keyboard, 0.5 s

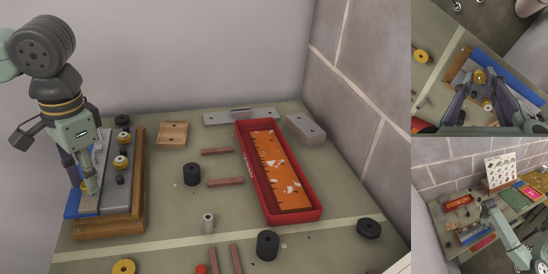R -223 404 435, 0 100 0, -69 0 72, 26. Base. Camera 484, -2 59 81, 100 3 0

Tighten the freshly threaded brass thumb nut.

> d1 e27 x8
